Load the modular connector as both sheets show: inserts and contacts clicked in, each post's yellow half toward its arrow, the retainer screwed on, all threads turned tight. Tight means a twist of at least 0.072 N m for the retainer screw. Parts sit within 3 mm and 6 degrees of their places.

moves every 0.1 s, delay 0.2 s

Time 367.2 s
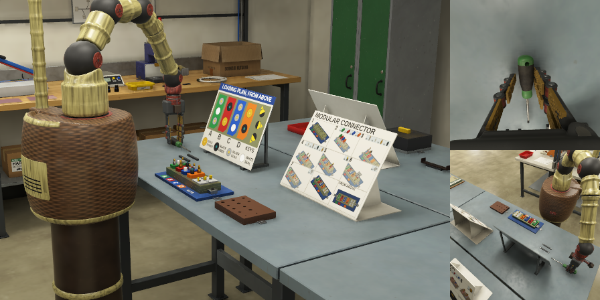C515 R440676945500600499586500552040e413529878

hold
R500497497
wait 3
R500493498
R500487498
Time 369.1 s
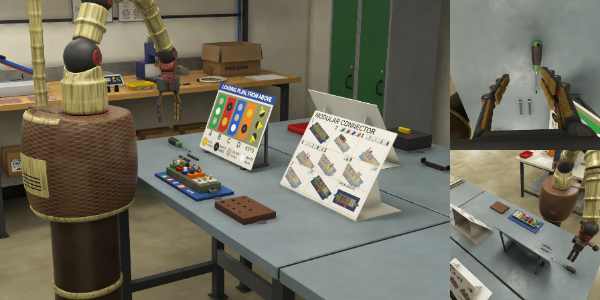C515 R436648934500600500586500552070e408503865

hold
hold
hold
hold
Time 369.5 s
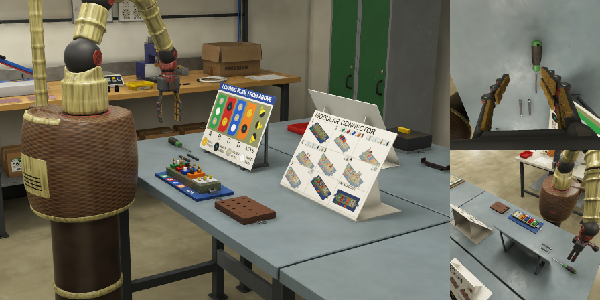C515 R436648934500600500586500552070e408503865

hold
hold
hold
hold
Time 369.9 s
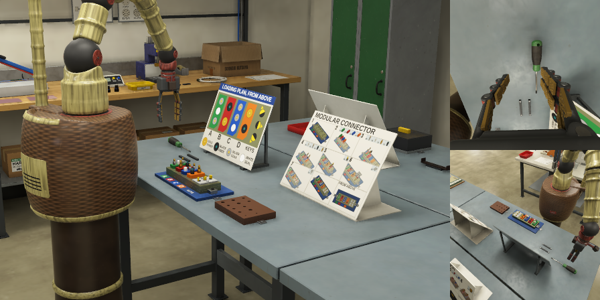C515 R436648934500600500586500552070e408503865

hold
hold
hold
hold
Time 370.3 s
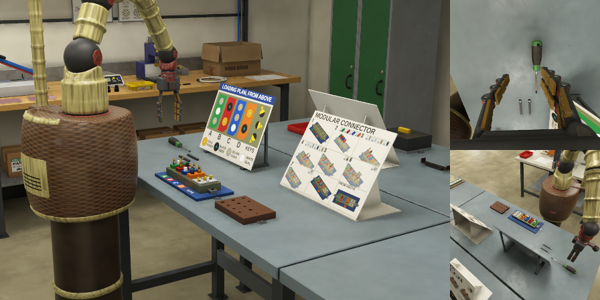C515 R436648934500600500586500552070e408503865

done
